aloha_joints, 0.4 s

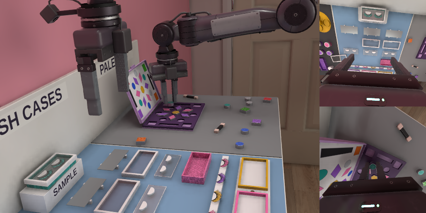R joints 9 2 6 77 -6 -86 60, 496 -265 36, 0 0 -100, -86 -50 0, 20. L joints 93 43 -112 100 -70 -1 146, 470 201 208, 0 0 -100, 0 -100 0, 110. Torso joints 885. Base. Camera 212 715 391, 29 -89 -35, -96 -29 -7
[1.627, 0.747, -1.956, 1.743, -1.220, -0.018, 2.556, 1.00, 0.159, 0.027, 0.101, 1.336, -0.103, -1.495, 1.043, 0.18, 0.885, 0.000, 0.000, 0.000]

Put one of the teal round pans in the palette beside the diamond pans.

[1.627, 0.747, -1.956, 1.743, -1.220, -0.018, 2.556, 1.00, 0.163, 0.029, 0.095, 1.303, -0.100, -1.467, 1.042, 0.14, 0.885, 0.000, 0.000, 0.000]
